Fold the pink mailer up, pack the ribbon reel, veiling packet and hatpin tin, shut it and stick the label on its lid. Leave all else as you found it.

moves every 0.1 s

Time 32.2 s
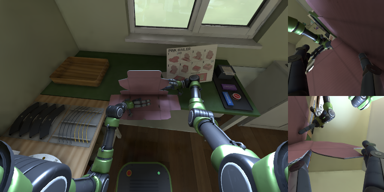C552 R536640385411470467540414470126t500426646i512574647m488574646e572629316 L499658367587520544454562563126t500570648i512426647m488426647e445659250 E500552

R502499508500499502500t500505502 Lt500525486
R500497523505500500500t500502501 Lt500525486
R498499525509502497500 Lt500525485
R496502521511503494500t500499500 Lt500526485
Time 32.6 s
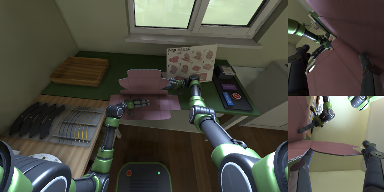C552 R536640389411470466541415467126t500430647i512574647m488574646e573624321 L499658368588520544454562564126t500571647i512426647m488426647e445659250 E500552

R496503517512503493500t500497499
R497502512509502494500t500497499 Lt500527485
R498502507t500497499 Lt500527484
Rt500497499 L497511500t500527484
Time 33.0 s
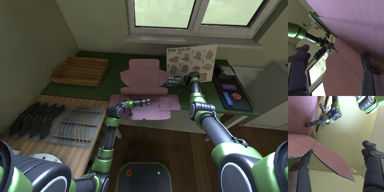C552 R535641394408480465535417457126t500427646i512574647m488574646e573621324 L499658368588520544454562564126t500573647i512426647m488426647e445659250 E500552

hold
Rt500498499 Lt500527483
Lt500527483
hold
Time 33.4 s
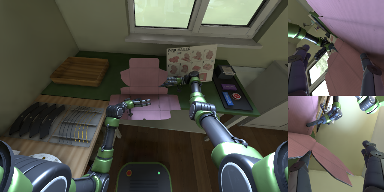C552 R535641394408480465534417456126t500424645i512574647m488574646e573621324 L499658368588520544454562564126t500573646i512426647m488426647e445659250 E500552

Lt500528483
R498501501t500501500 Lt500528482
Lt500528482
hold
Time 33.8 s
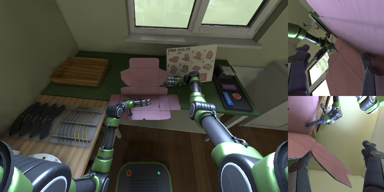C552 R535641394408480465534417456126t500424645i512574647m488574646e573621324 L499658368588520543454562564126t500574646i512426647m488426647e445659250 E500552

Rt500501501
hold
hold
Lt500528482
R506504499500501499500
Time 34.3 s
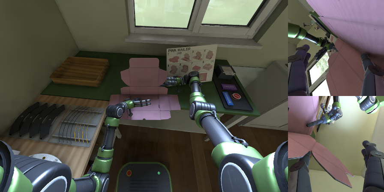C552 R535641394408481465534417456126t500424645i512574647m488574646e573620324 L499658368588520543454562564126t500574645i512426647m488426647e445659250 E500552

R519511496502503497500t500502500
R530514489503504495500 Lt500528482
R534512480504506494500
R524506470504506494500t500501501 Lt500528483
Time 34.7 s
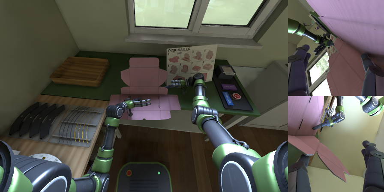C552 R544645390406486469528417452126t500425645i512574647m488574646e576625319 L499658368588520543455562564126t500575645i512426647m488426647e445659250 E500552

R504499461503507494500t500501501
R482494460503508494500 Lt500526484
R462492465503508494500
R450494478503509494500
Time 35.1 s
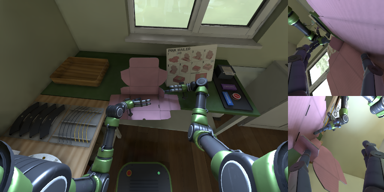C552 R541645380403494477518417447126t500425645i512574647m488574646e572641302 L499658368588520543454561565126t500575646i512426647m488426647e444659251 E500552

R442499494503510494500
R442508510503512494500
R446519522503513494500
R462516517503514494500
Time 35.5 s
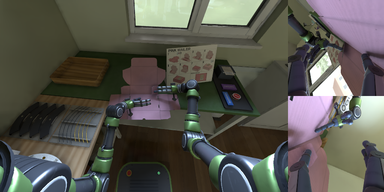C552 R522647382400502491504418443126t500426646i512574647m488574646e564648294 L499658368588519543454561565126t500576645i512426647m488426647e445659251 E500552

R483502498503514494500
R497491474503515493500 L497509499t500525485
R501492453502515493500 L497503498495500500500
R498499440502515493500 L496498499494501500500t500524485
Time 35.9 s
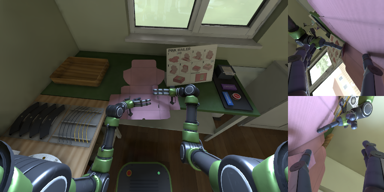C552 R520646374401510508487420441126t500426646i512574647m488574646e560653282 L499657368588520543455561565126t500580644i512426647m488426647e445659251 E500552

R493505435501514494500t500499499 L495493500492503500500
R489507434502513494500 L495491501489504501500t500517488
R488507436502513494500 L495490502485506503500t500511492
R489507437502513494500 L496491503483508505500t500505497
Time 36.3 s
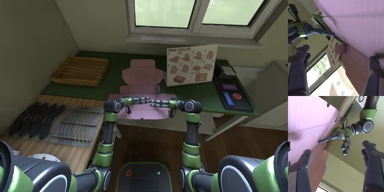C552 R517649353404517523472423443126t500425645i512574647m488574646e556659255 L498654368590526536456567560126t500593635i512426647m488426647e446659256 E500552

R490508439502513495500 L496492504481509506500t500500501
R490510440502513496500 L496494505480510506500t500495504
R490512442503513497500 L496496506480511506500t500492505
R491515444504512498500 L497499507480511506500t500490505
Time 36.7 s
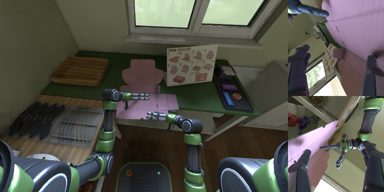C552 R514653335410521538460426446126t500425645i512574647m488574646e554656226 L497652370591538519458576550126t500587640i512426647m488426647e447657271 E500552

R492518446505511499500 L498502507480511507500t500490505
R494525454506511501500 L498505506483509506500t500491504
R495534469507510503500 L499509504t500493503
R495534491508509505500 L500511501t500495502
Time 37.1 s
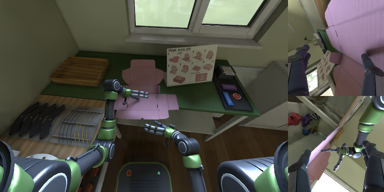C552 R512659323414518548455429446126t500425645i512574647m488574646e560646201 L496653372589545505457580541126t500576645i512426647m488426647e448652285 E500552

R494524517509508507500 L501512499t500498501
R495512527508506507500 L502511498
R497504523 Lt500504499
R499501512 L503509498498501498500t500506498
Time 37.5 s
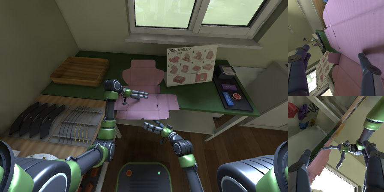C552 R511665329417507556456430443126t500425645i512574647m488574646e563646203 L495655372588547505456579541125t500568648i512426647m488426647e448652285 E500552

Lt500509497
Lt500511496
Lt500512495
Lt500513494
Lt500514494
R501500501 Lt500515494
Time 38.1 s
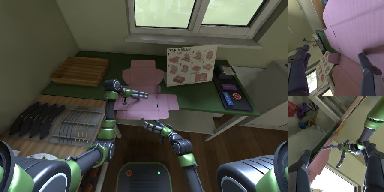C552 R511665330417507556456430443126t500425645i512574647m488574646e563647204 L495655372588547504456579542126t500569648i512426647m488426647e448652286 E500552

R502501501 Lt500516493
Lt500517492
Lt500518492
Lt500519491
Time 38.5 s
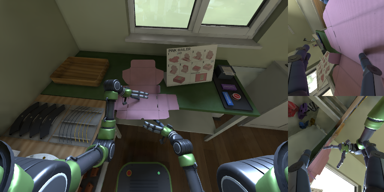C552 R511665330417507556456431443126t500425645i512574647m488574646e562647204 L495654372588547504456579542126t500570647i512426647m488426647e448652286 E500552

Lt500519491
Lt500520490
R499497501
R496484502502499502500 Lt500521489
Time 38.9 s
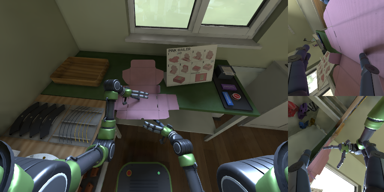C552 R511665330417507556456431443126t500425645i512574647m488574646e562647204 L496654372588547504456579542126t500572648i512426647m488426647e448652286 E500552

R493469504503498504500 Lt500521488
R494458512503497504500 Lt500521488
R497453522502495503500 Lt500522487
R500458536501494502500
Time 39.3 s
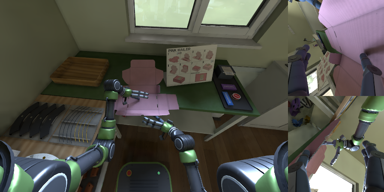C552 R509654332416503554460430441126t500422644i512574647m488574646e561649207 L496654372588547504456579542126t500572647i512426647m488426647e448652286 E500552

R502467547500492502500t500503502 Lt500522487
R503483554500490501500t500505503
R504499557499489501500 Lt500521488
R504514550499488501500t500506503
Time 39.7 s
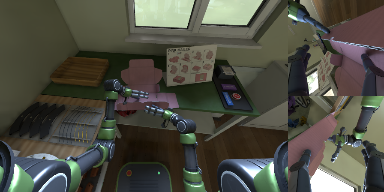C552 R511648349411502545467428439126t500426646i512574647m488574646e556657227 L496654373589546504457579544126t500575645i512426647m488426647e448652286 E500552

R505524541498488500500
R505526528497488500500
R505520516497488500500t500495498
R504506505497487500500t500487495
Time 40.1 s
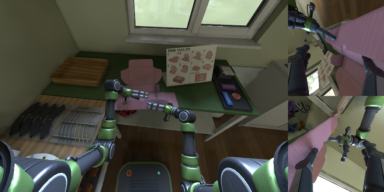C552 R513653357406503534475427437114t500444652i512574647m488574646e554659243 L496654373589546504457578545126t500577644i512426647m488426647e447652286 E500552

R505491496496487500500t500479493 Lt500518490
R512480482496487500500t500475491
R524476469496487500500t500475490 Lt500518490
R540482461497488500500t500480491 Lt500519490
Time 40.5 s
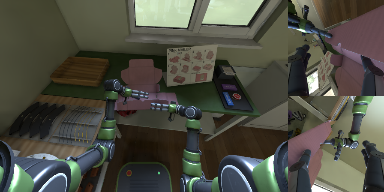C552 R518647349402504520484424437126t500422644i512574647m488574646e555659247 L496654372589546504457579544126t500574645i512426647m488426647e448652285 E500552

R552491462497488500500t500487493
R558496477498488499500t500493496
R557497497498488499500t500499499
R539499522498488499500t500503502
